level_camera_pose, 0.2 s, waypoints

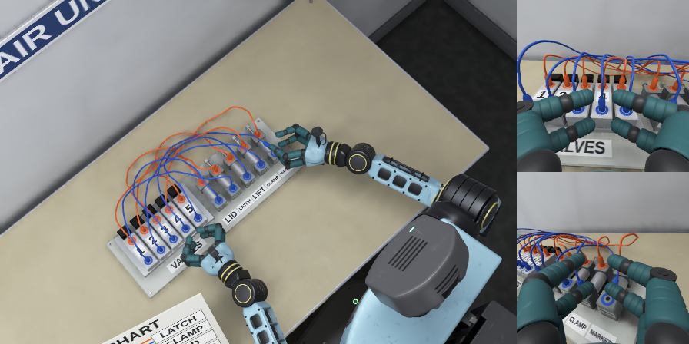R -19 1592 630, -94 19 28, 32 23 92, 25, tips 19 -28 131, 19 13 127, -19 10 123, -19 -18 125. L -239 1605 393, -68 18 71, 72 0 69, 16, tips 19 16 109, 19 -16 109, -19 -16 109, -19 17 109. Base. Camera 1703, -4 94 33, 100 4 0
R495898407406519528532523592025t500500500i500500500m500500500r500500500 L440901348432518571572500569016t500500500i500500500m500500500r500500500 B500500500

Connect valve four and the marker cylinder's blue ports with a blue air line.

R496897407408535518528528592027t500501500i500502502m500502502r500497502 L449898341430518569570500571016i500499500
